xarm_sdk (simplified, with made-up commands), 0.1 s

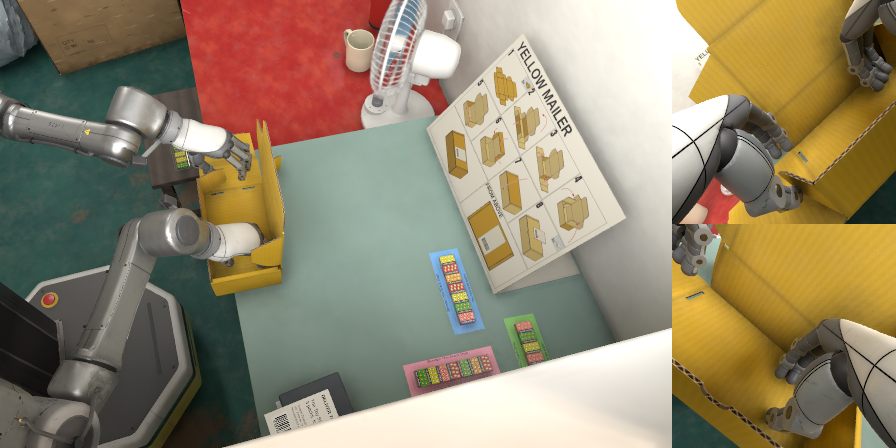R 491 -75 798, -3 0 -100, 100 7 -3, 36, tips 14 23 134, 24 74 134, 6 77 134, -11 79 131. L 503 109 824, 24 -9 -97, -91 32 -25, 42, tips 14 -21 134, 25 -79 135, 6 -79 135, -12 -79 131. Base. Camera 499 -553 1823, 17 43 -89, 96 -29 4
right.set_servo_cartesian([491.2, -74.9, 798.5, -178.1, -0.4, 93.8])
right.set_gripper_position(298)
right.move_thumb(14.0, 23.0, 134.4)
right.move_index(24.2, 74.3, 134.5)
right.move_middle(6.3, 76.7, 134.5)
right.move_ring(-11.1, 79.1, 131.5)
left.set_servo_cartesian([503.2, 108.8, 823.8, -165.4, -0.1, -109.5])
left.set_gripper_position(342)
left.move_thumb(13.7, -21.0, 133.9)
left.move_index(24.6, -79.0, 135.0)
left.move_middle(6.3, -79.0, 135.2)
left.move_ring(-11.7, -79.1, 130.8)
base.move(0.0, 0.0, 0.0)

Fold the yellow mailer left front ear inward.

right.set_servo_cartesian([489.4, -76.9, 785.1, -176.4, 0.0, 93.8])
right.set_gripper_position(402)
right.move_thumb(13.7, 22.9, 134.4)
right.move_index(26.2, 92.3, 136.5)
right.move_middle(7.2, 84.7, 137.5)
right.move_ring(-11.1, 78.9, 131.4)
left.set_servo_cartesian([511.0, 76.8, 823.2, -165.6, 0.1, -113.3])
left.set_gripper_position(327)
left.move_thumb(14.3, -22.8, 133.6)
left.move_index(24.6, -79.3, 135.0)
left.move_middle(6.3, -79.4, 135.1)
